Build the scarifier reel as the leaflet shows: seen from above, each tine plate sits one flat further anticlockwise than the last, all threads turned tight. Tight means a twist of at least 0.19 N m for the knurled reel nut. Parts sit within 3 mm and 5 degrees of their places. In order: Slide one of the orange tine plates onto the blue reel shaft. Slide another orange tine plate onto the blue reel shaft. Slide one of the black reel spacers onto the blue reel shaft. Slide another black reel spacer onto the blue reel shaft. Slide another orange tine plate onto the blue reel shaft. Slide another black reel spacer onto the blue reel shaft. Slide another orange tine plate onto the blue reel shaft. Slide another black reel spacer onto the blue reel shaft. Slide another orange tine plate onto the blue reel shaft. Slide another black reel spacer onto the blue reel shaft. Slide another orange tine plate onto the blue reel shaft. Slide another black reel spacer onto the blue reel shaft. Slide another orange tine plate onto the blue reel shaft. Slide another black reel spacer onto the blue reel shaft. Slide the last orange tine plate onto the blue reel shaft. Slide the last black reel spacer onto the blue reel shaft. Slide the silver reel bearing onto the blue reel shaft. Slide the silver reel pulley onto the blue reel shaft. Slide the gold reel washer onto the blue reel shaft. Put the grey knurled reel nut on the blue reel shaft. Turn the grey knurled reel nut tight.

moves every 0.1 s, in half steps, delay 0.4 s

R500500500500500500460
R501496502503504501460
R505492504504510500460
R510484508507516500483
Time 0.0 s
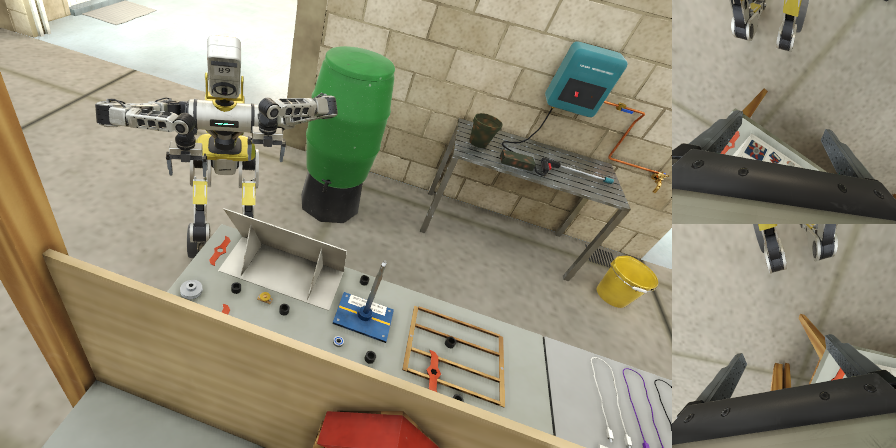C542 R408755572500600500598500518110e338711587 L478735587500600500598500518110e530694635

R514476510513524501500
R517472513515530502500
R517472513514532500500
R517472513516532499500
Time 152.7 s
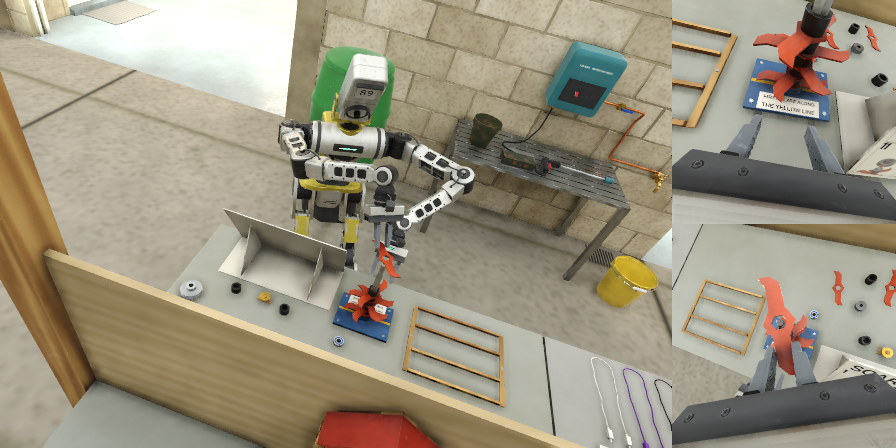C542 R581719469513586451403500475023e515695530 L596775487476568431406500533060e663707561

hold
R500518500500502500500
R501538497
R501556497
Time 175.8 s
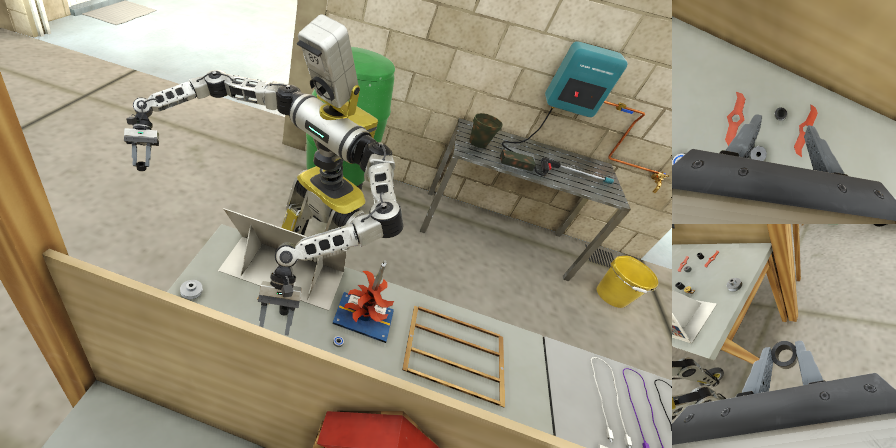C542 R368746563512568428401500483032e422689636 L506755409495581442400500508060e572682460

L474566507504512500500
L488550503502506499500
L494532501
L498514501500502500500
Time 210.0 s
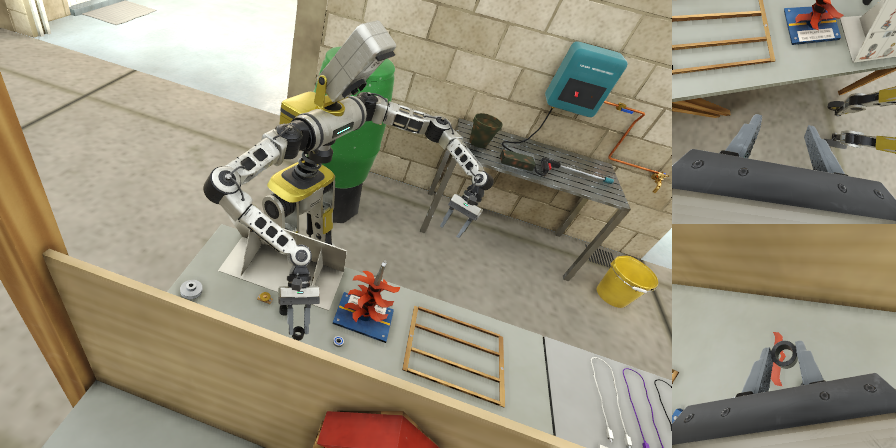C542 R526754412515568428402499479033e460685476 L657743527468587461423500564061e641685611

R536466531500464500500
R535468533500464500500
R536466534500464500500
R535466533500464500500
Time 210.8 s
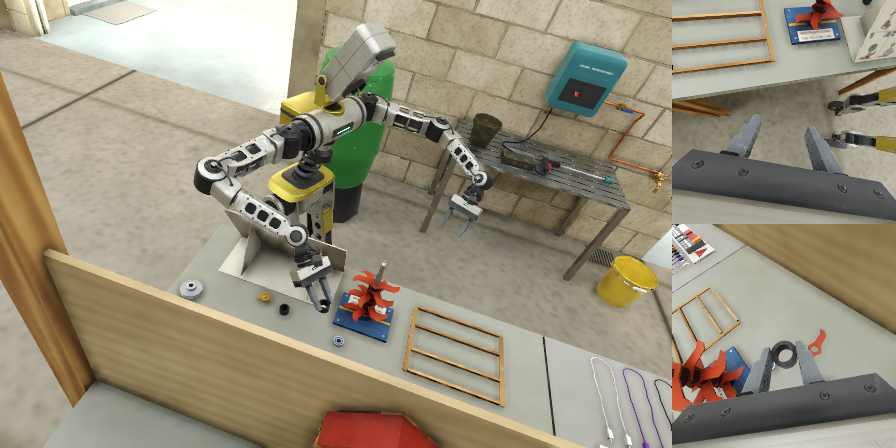C542 R542739426550568447427500431033e451683482 L657743527468587461423500564061e641685611

R536466534500464500500
R536466534500462500500
R536466534500462500500
R534466535500464500500
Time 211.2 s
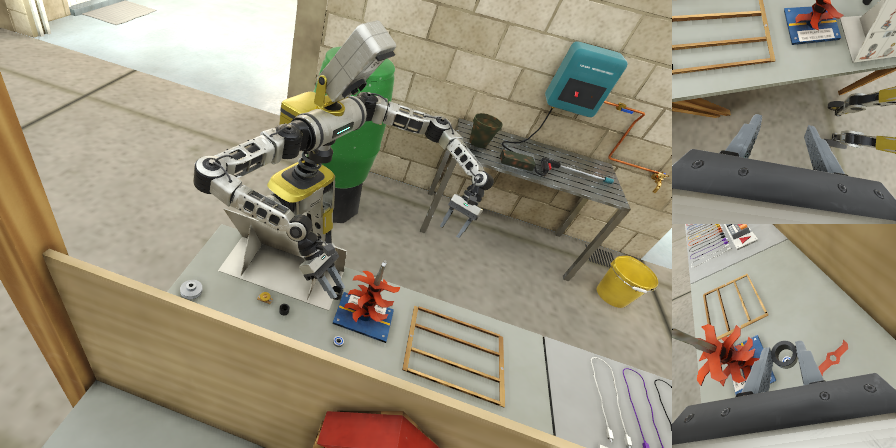C542 R550731434563568462449500414033e450682482 L657743527468587461423500564061e641685611

R534466535500464500500
R536466534500464500500
R536466534500464500500
R536468534500464500500
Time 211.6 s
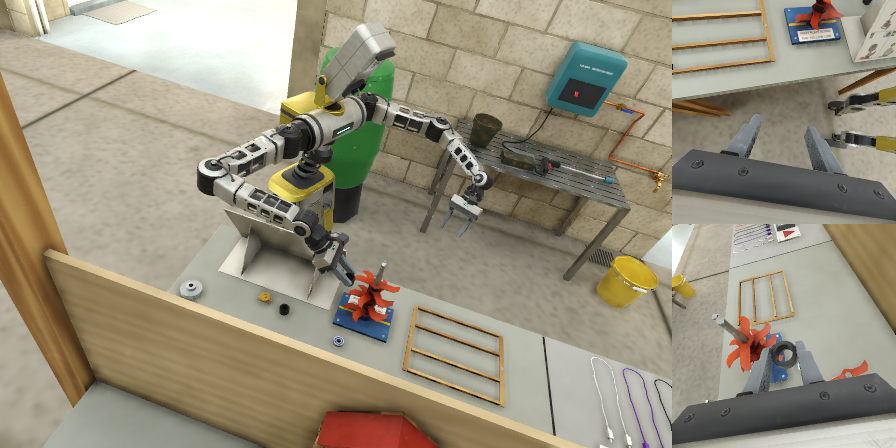C542 R558724441571568481475500403033e453682480 L657743527468587461423500564061e641685611

R548470536500466500500e548488475 Le501500502
R564474538500470500500e562484471
R573492530500480500500e567486472
R569512520500490500500
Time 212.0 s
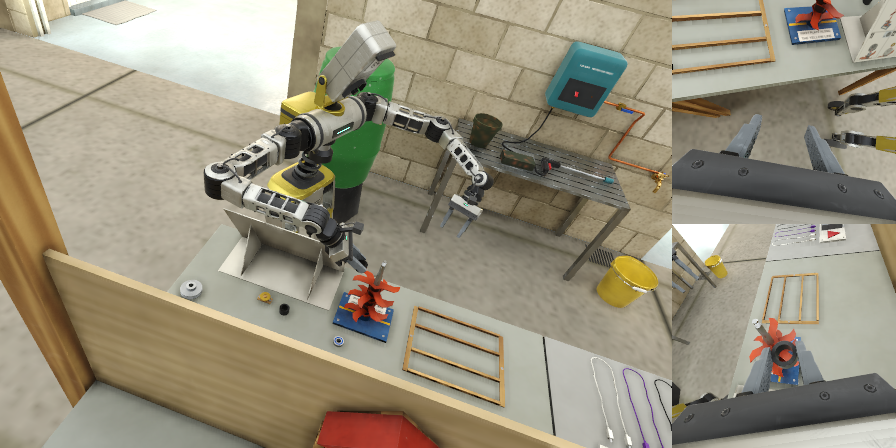C542 R566716449573568501502500400033e458681476 L657743527468587461423500564061e641685611

R545522512
R519524507
R504516502
hold
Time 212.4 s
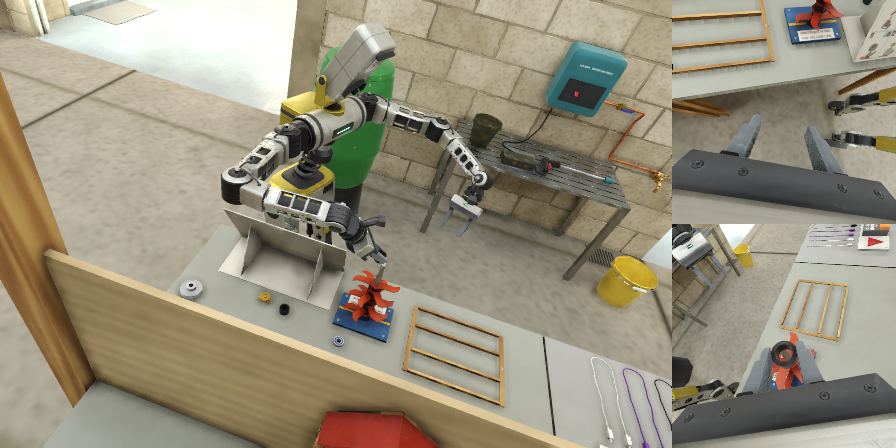C542 R580713456571568516521500402033e471679470 L657743527468587461423500563061e641685611

hold
R500500500
hold
hold
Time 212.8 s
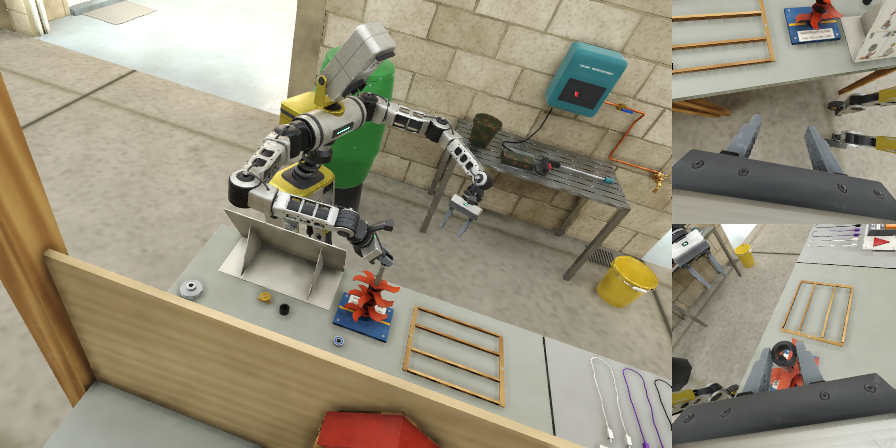C542 R585717457571568516522500402033e476679468 L657743527468587461423500564061e641685611

R499510510
R499524517
R499548513
R499568503
R500572500
R500566500
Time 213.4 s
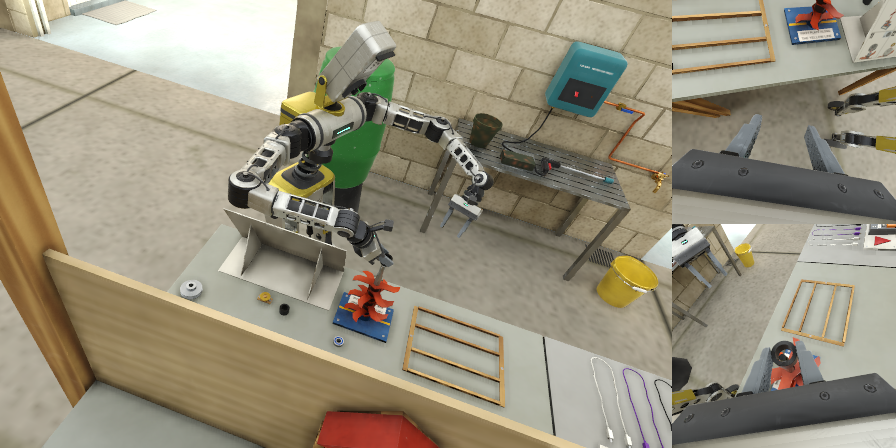C542 R585719458571568516522500402033e476679468 L657743527468587461423500564061e641685611

R500560500
R499554498
R500540500
R500524500
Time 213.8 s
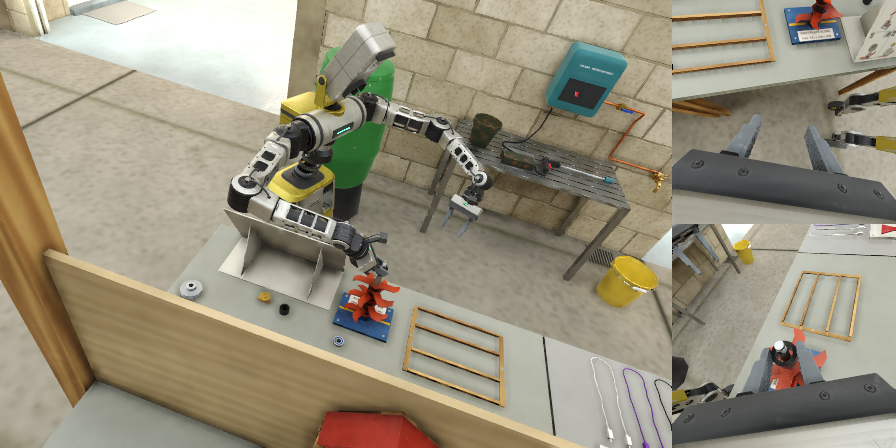C542 R585733459571568516522500402033e476683468 L657743527468587461423500564061e641685611

R500512500
hold
hold
hold
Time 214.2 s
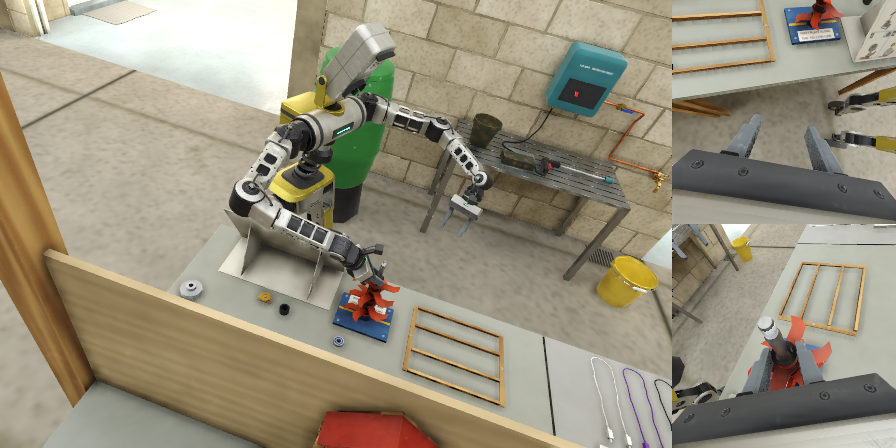C542 R585743459571568516522500402033e478686468 L657743527468587461423500564061e641685611

R500498500500500500527
hold
hold
hold
hold
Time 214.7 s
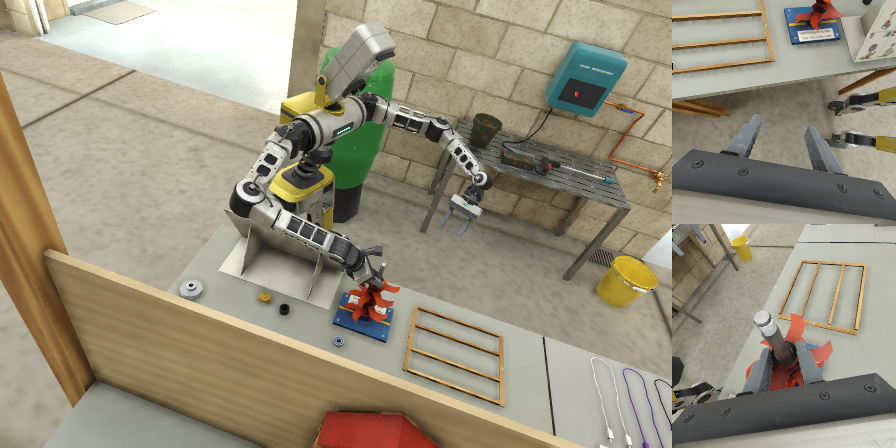C542 R585744459571568516522500402033e478687468 L657743527468587461423500564061e641685611

hold
R482494495
R464482492
R457460487500504500500
R457444484499510503500
R465468477500522504500
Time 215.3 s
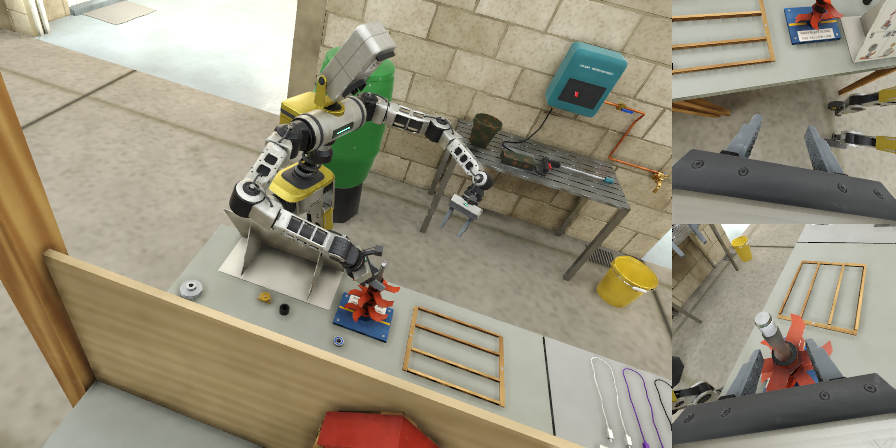C542 R585744459571568516522500402060e478687468 L657743527468587461423500564061e641685611

R472502470500532504500
R475522468499536506500
R475530468500536507500
R475532468501536506500
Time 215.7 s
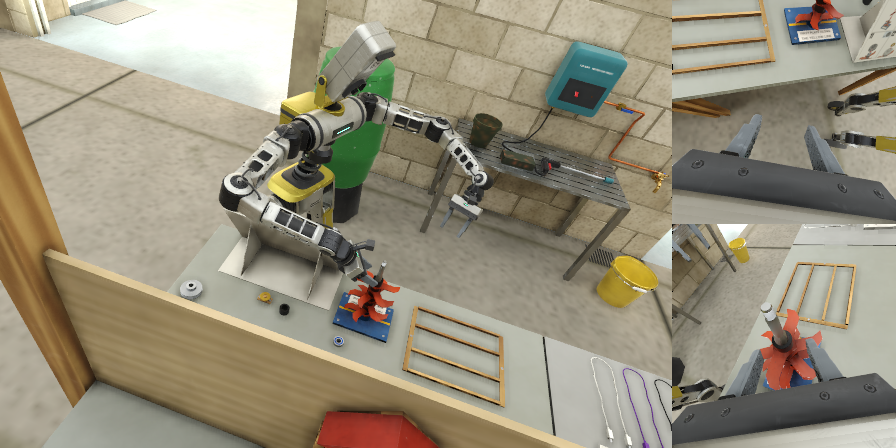C542 R576736457571569513518500402060e469684471 L657743527468587461423500564061e641685611

R475534468501536506500
R475532468501536506500
R475532468500536504500
R473534468501536506500
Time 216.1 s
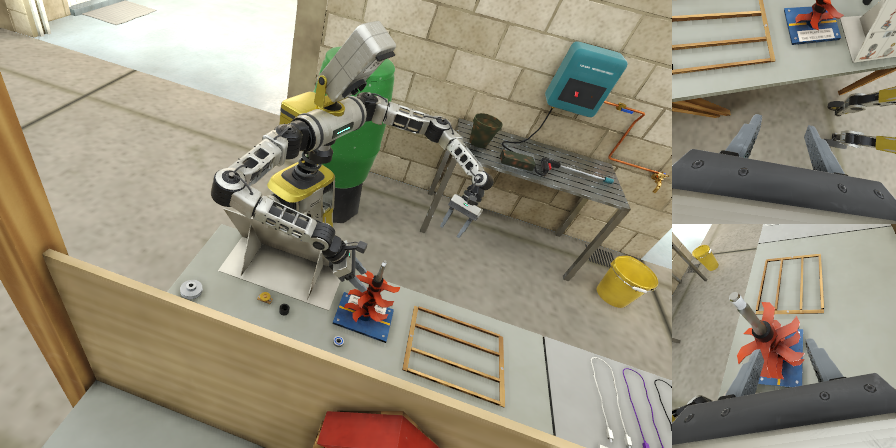C542 R570739450569572494492500400060e464683473 L657743527468587461423500564061e641685611

R473532468503536505500
R474532467503538505500
R474532467503538505500
R474532469503536505500
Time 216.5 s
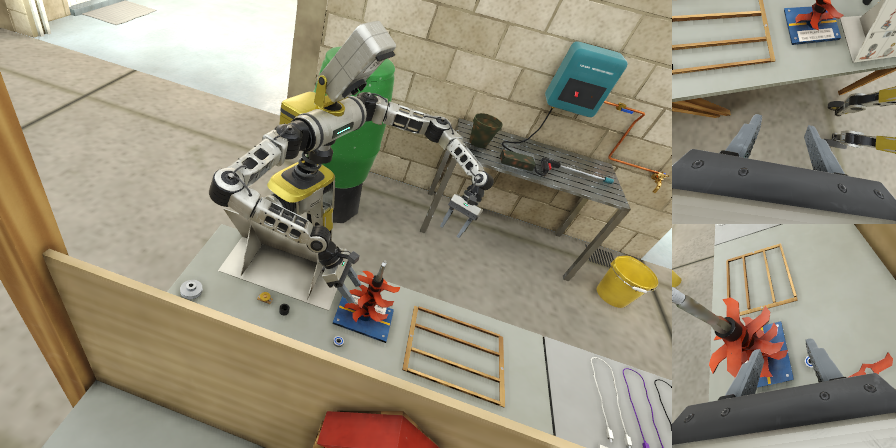C542 R564746443562575477466500406060e463684474 L657743527468587461423500564061e641685611

R474532469503536505500e518502491
R474532469505536504500e518498491
R475530468504536502500
R474532469505536504500
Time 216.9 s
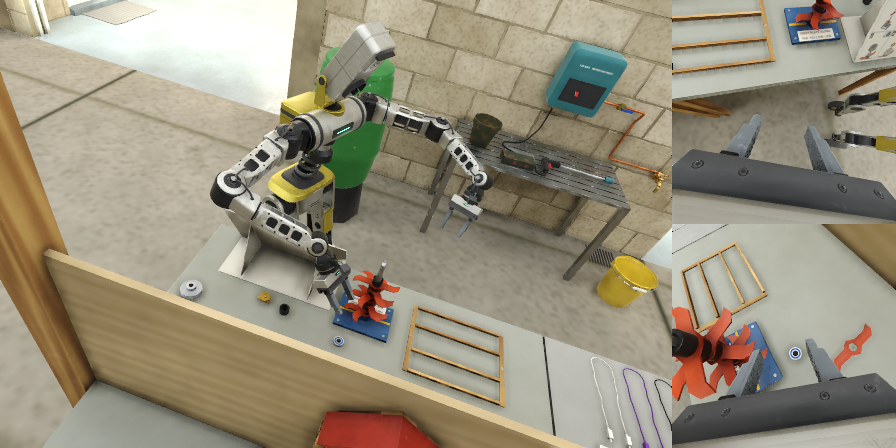C542 R558753436551578463441500419060e465686473 L657743527468587461423500564061e641685611

R472532470505536504500
R472532470505536504500
R474532469507536503500
R474532469506536501500
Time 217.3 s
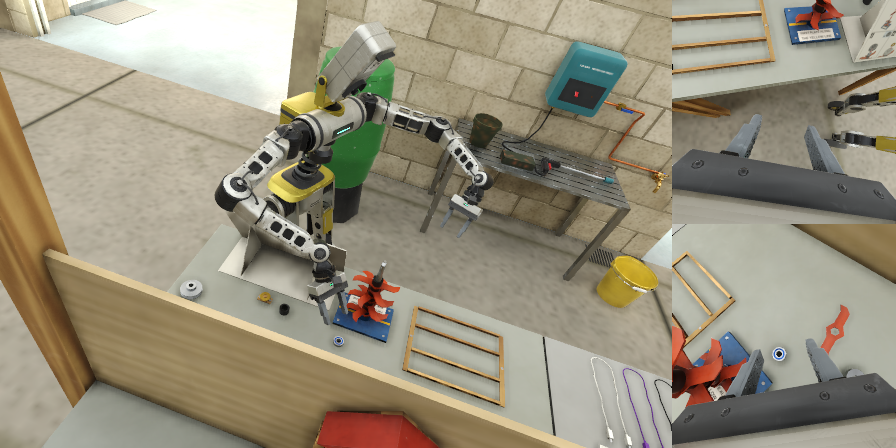C542 R552760429537580453421500438060e469686471 L657743527468587461423500564061e641685611

R472532470506536501500
R472532470506536501500
R472532470506536501500
R477542474506530501500
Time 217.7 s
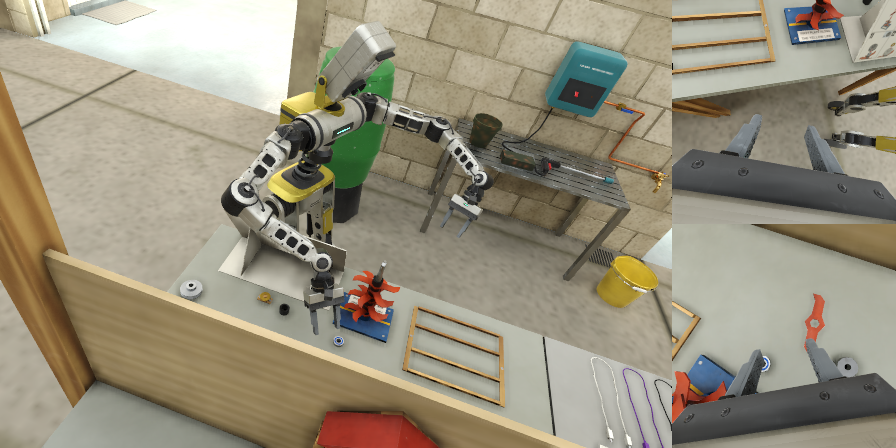C542 R546768422521583449407500463060e474689469 L657743527468587461423500564061e641685611

R483548480503524501500
R488544489501516502500
R495534496
R500518500
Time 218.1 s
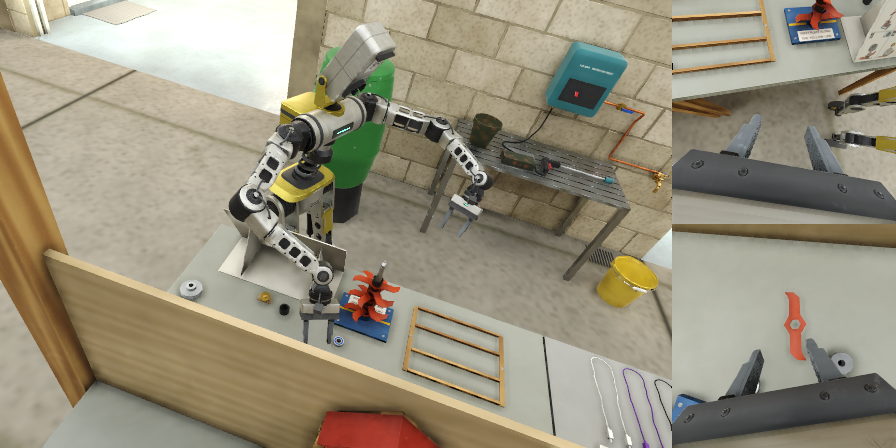C542 R540775416506586449401500490060e479692468 L657743527468587461423500563061e641685611

hold
hold
R497510499
R497520499
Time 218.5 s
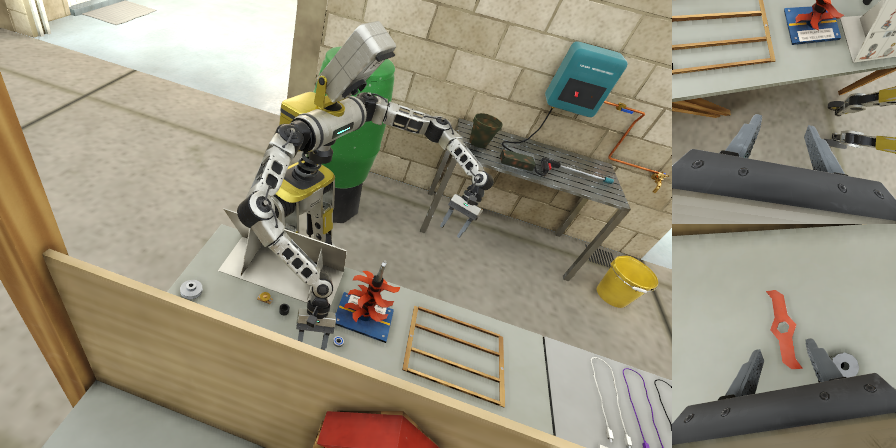C542 R537784413499587450400500502060e485696468 L657743527468587461423500563061e641685611

R499530498
R499534498
R500528500e514508500
R500520500
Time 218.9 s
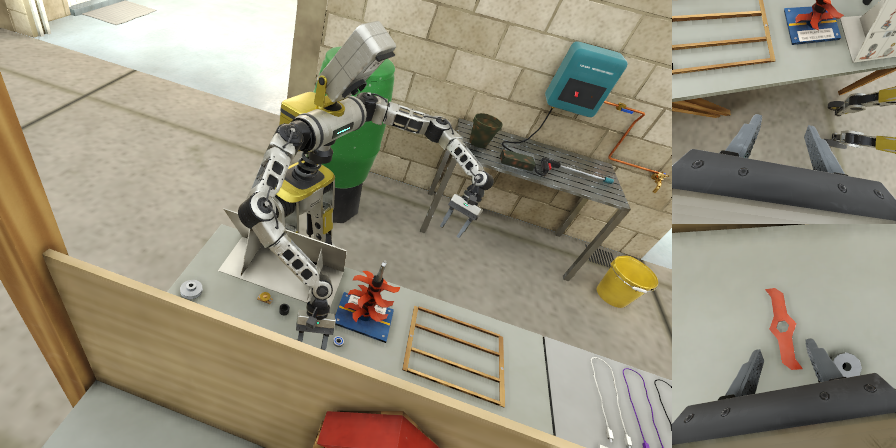C542 R537786413499586450400500502060e485697468 L657743527468587461423500563061e641685611

hold
hold
hold
R498500501500500500460
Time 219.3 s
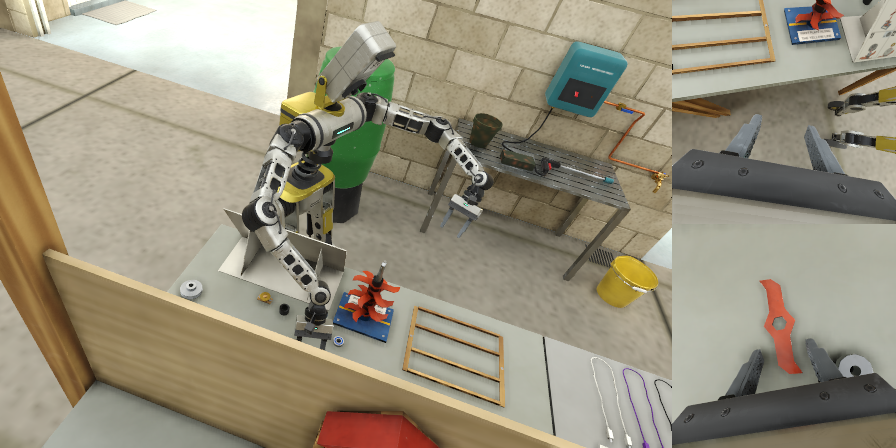C542 R537793413499587450400499502060e488700468 L657743527468587461423500564061e641685611

R500500500500500500460
R500500500500500500460
R500500500500500500490
R500500500500500500490
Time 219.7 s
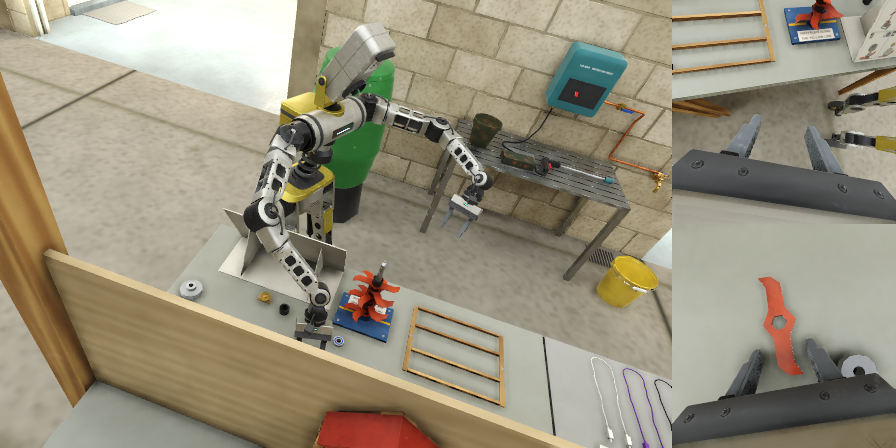C542 R537794413499586450400500502060e489700468 L657743527468587461423500564061e641685611

R500500500500500500490
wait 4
R500482500
R500458500
R504430502500494500500
R505412504500486500500
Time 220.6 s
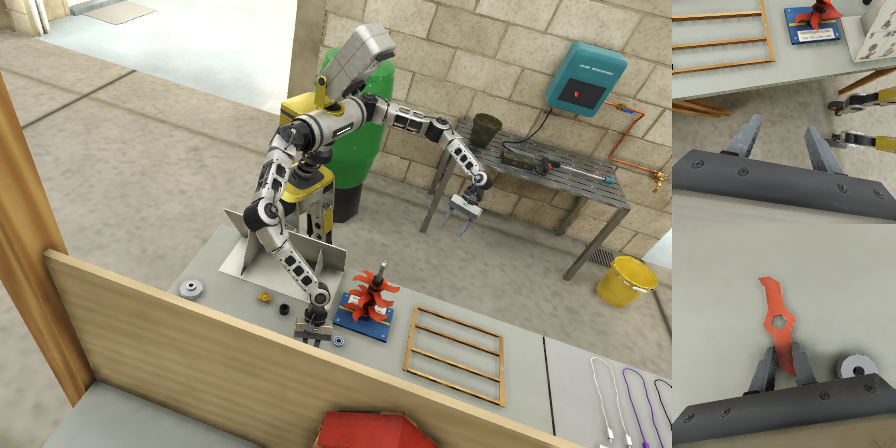C542 R537794413499586450400500502022e489700468 L657743527468587461423500564061e641685611

R509416506500476500500
R513432509500468500500
R514450510500464500500
R514462510500464500500
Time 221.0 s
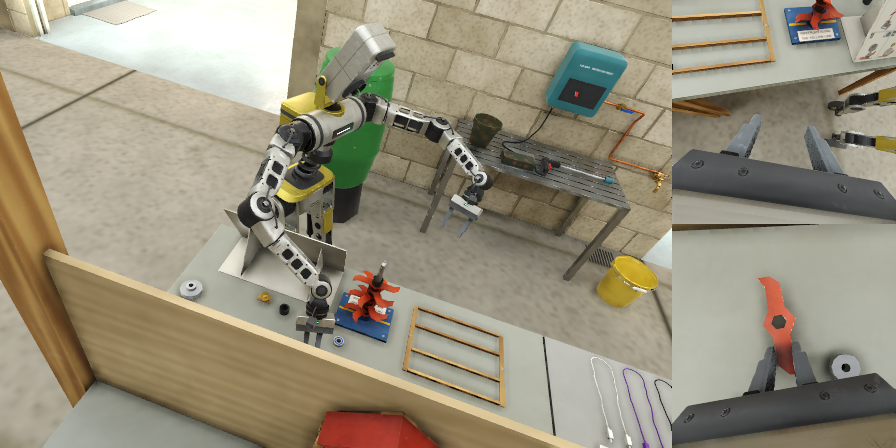C542 R537782413501586450400500498022e485696468 L657743527468587461423500564061e641685611

R515466509500464500500
R514468510500464500500
R515468512499464498500
R512468511500466500500
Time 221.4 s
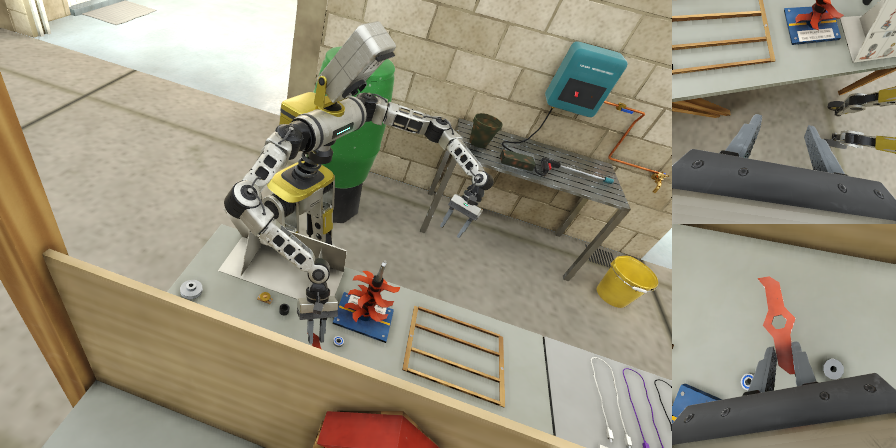C542 R540768415513587452403500474022e475689469 L657743527468587461423500564061e641685611

R512466511500464500500
R515464512500464500500
R515466512500464500500
R515468512500464500500
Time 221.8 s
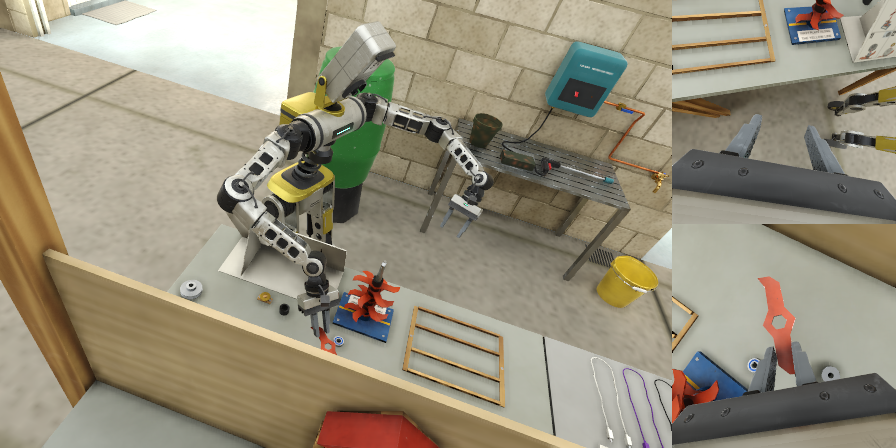C542 R543761418526587457414500449022e469687471 L657743527468587461423500564061e641685611

R512466511500464500500
R510466512500464500500e493488500
R513466513499464498500
R513468513500464500500
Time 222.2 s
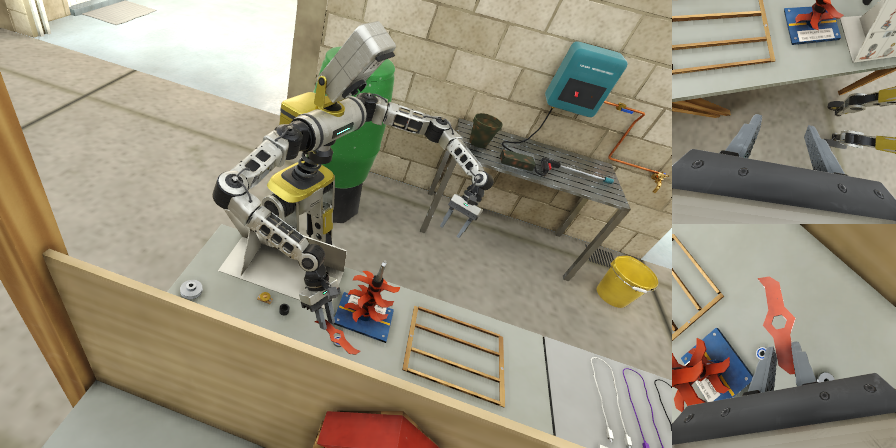C542 R546754420536587466431500427022e466685472 L657743527468587461423500564061e641685611

R512468511500464500500
R513466513500464500500
R511466514500464500500
R513466513500464500500
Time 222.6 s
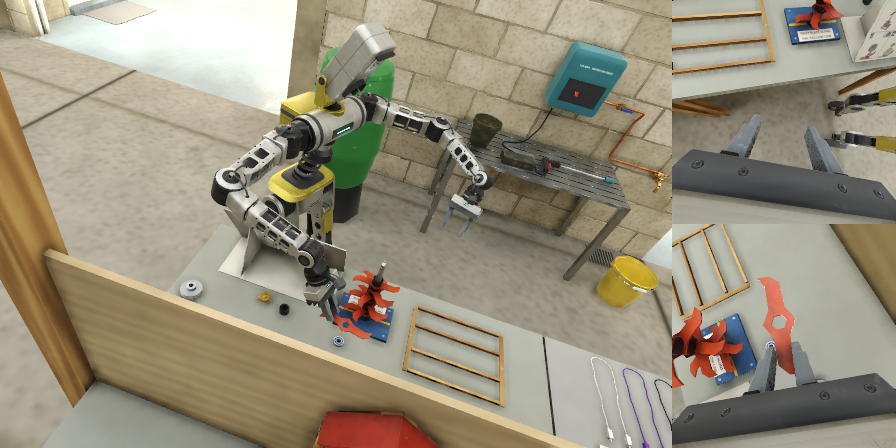C542 R549746423544587477454500411022e464683473 L657743527468587461423500563061e641685611

R512466511500464500500
R512466511499464498500
R510468512499464498500
R510468512498464501500
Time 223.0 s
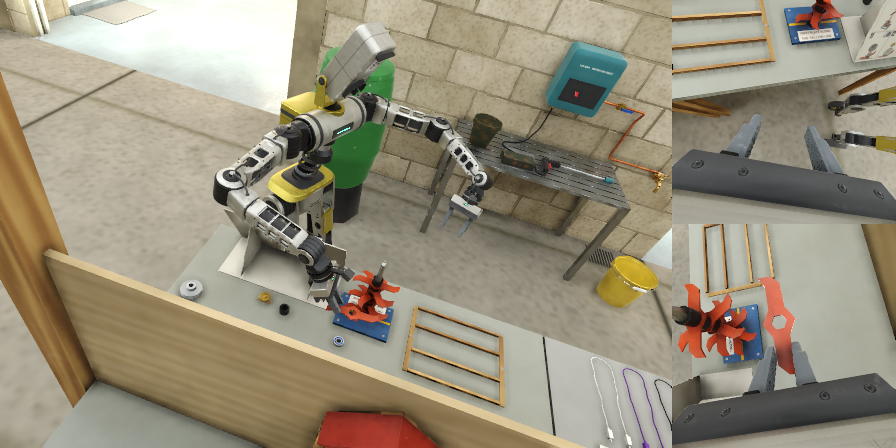C542 R551739426549587490480501402022e465683472 L657743527468587461423500563061e641685611

R511466514498464501500
R511466514500464500500
R510466512500464500500
R510466512500466500500
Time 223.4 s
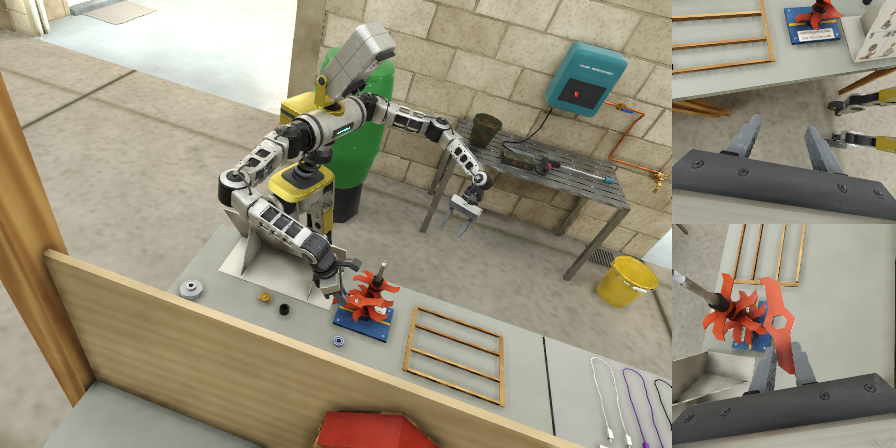C542 R554732429550586504508500400022e469682471 L657743527468587461423500564061e641685611

R510466512500466500500e534486490
R511466514500464500500e537484491
R517468520500464500500e540486492
R527472528500466500500
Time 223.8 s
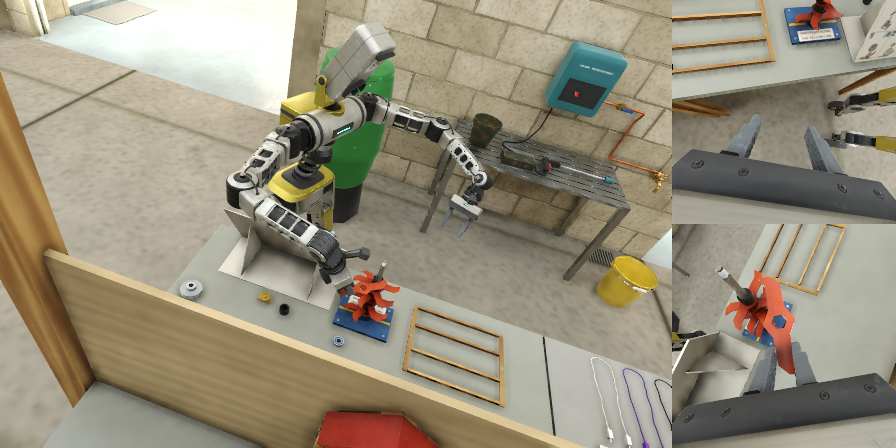C542 R556724431547587517535500406022e475681469 L657743527468587461423500564061e641685611

R546478547500470500500
R563486562500478500500
R564500564500488500500
R553514554502494499500
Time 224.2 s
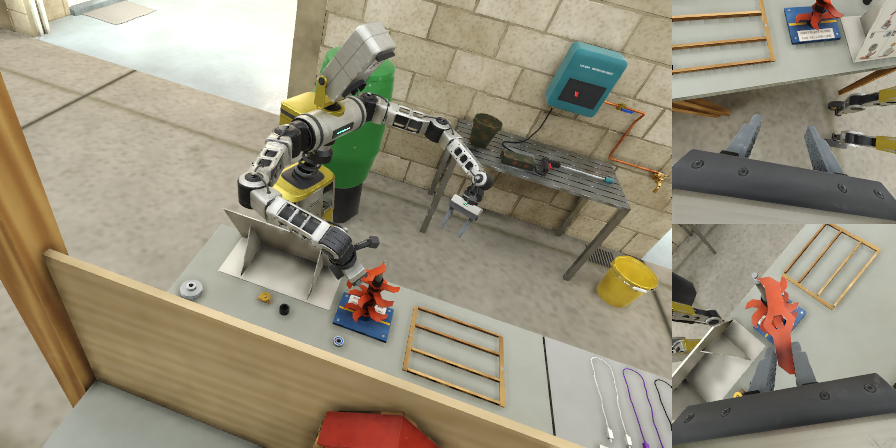C542 R560717435540587529559500419022e483678467 L657743527468587461423500564061e641685611

R531522535
R513524518
R503516505500502500500
hold
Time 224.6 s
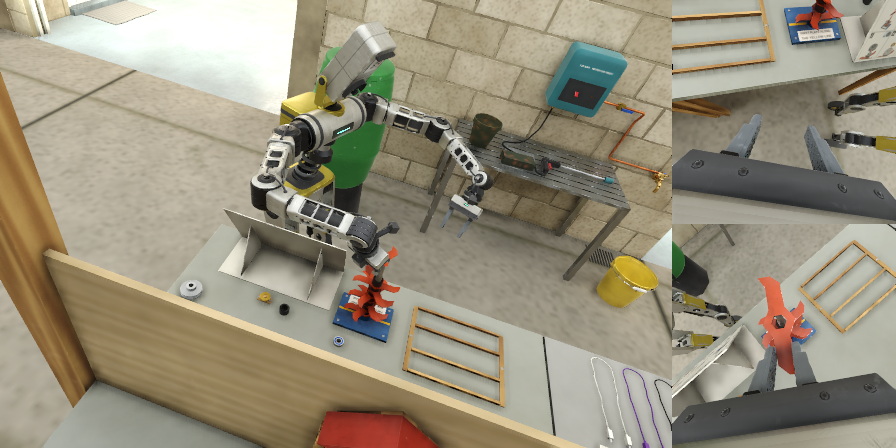C542 R573715448535587534570500429022e491676466 L657743527468587461423500564061e641685611

hold
R501514502
R500530504500502500500
R499548503
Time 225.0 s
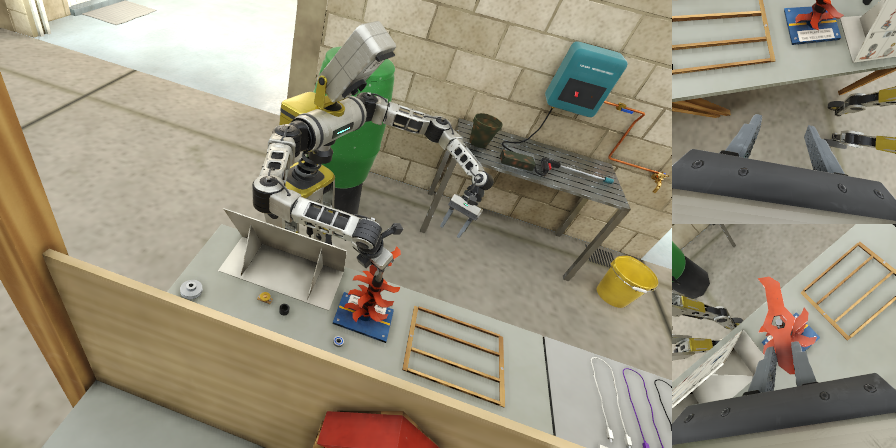C542 R576719451535587535570500429022e492678465 L657743527468587461423500564061e641685611

R500558500
R500556500e499512498
R500546500
R500538500
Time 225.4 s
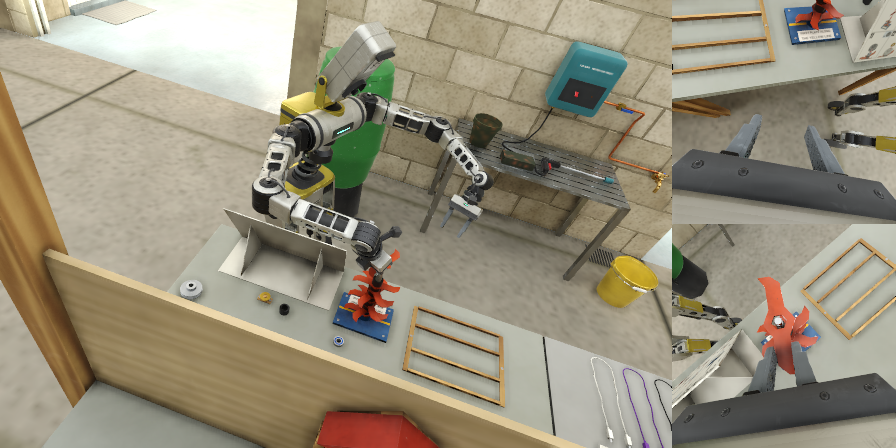C542 R576724452536587535569500428022e492679465 L657743527468587461423500564061e641685611

R500536500
R500528500
R500518500
R500510500
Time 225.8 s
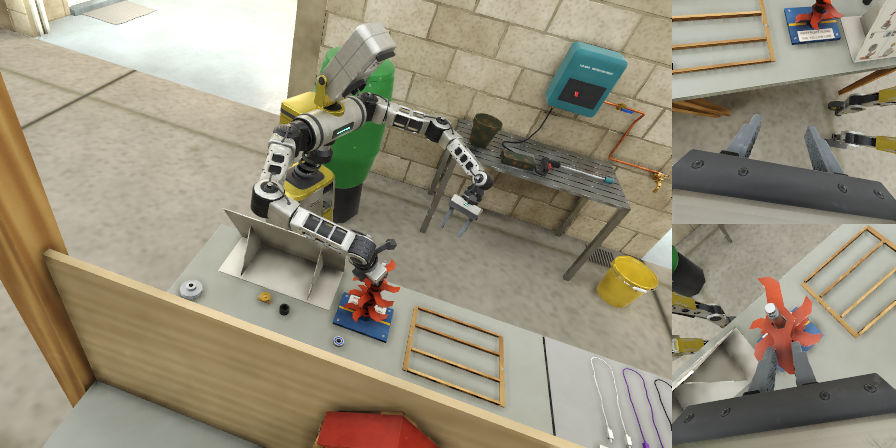C542 R576735452536587535569500428022e492682465 L657743527468587461423500564061e641685611

hold
hold
R500500500500500500538
hold
